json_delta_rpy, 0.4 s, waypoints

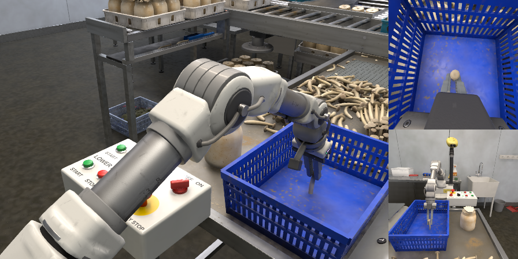R 758 -19 866, 44 0 -90, -2 -100 -1, 10. Camera 1 -293 1408, 64 59 -49, 68 -73 1

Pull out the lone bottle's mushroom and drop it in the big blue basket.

{"arm": {"position": {"x": -3.7, "y": -1.7, "z": -20.8}, "rotation": {"roll": -0.4, "pitch": 1.6, "yaw": -0.2}, "grip": 0.10}}
